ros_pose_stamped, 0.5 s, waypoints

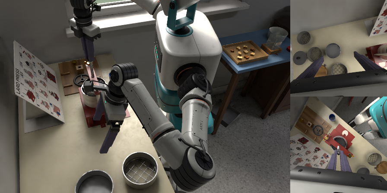R 430 -78 339, 0 0 -100, -71 70 0, 13. L 369 309 312, 34 7 -94, 21 -98 0, 128. Base. Camera 284 798 997, -8 -69 -72, -100 8 4
right_pose: {position: {x: 0.4298, y: -0.0781, z: 0.3386}, orientation: {x: 0.385, y: -0.923, z: 0.000, w: 0.001}}
right_gripper: {position: 0.0132}
left_pose: {position: {x: 0.3689, y: 0.3087, z: 0.3119}, orientation: {x: -0.979, y: -0.103, z: -0.173, w: 0.017}}
left_gripper: {position: 0.1280}
base: {forward: 0.0000, left: 0.0000, turn_left: 0.000}

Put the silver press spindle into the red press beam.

right_pose: {position: {x: 0.4296, y: -0.0780, z: 0.3334}, orientation: {x: 0.342, y: -0.940, z: 0.001, w: 0.000}}
right_gripper: {position: 0.0003}
left_pose: {position: {x: 0.3688, y: 0.3087, z: 0.3119}, orientation: {x: -0.979, y: -0.103, z: -0.173, w: 0.017}}
